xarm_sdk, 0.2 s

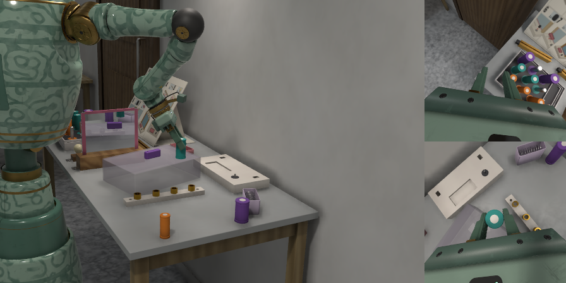R 175 -493 147, 15 -51 -85, -95 -31 3, 33. L 544 292 203, 60 -17 -78, -25 -97 1, 34. Base. Camera -1317 -1070 634, 91 29 -28, 31 -95 3
right.set_servo_cartesian([174.5, -493.4, 146.7, 178.1, -32.2, -70.7])
right.set_gripper_position(256)
left.set_servo_cartesian([544.2, 292.3, 203.2, 179.1, -38.9, -14.0])
left.set_gripper_position(260)
base.move(0.0, 0.0, 0.0)

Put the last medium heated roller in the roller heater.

right.set_servo_cartesian([227.5, -475.0, 158.0, 178.5, -31.8, -62.4])
right.set_gripper_position(195)
left.set_servo_cartesian([544.3, 292.4, 203.2, 179.1, -38.9, -14.0])
base.move(0.0, 0.1, 0.0)
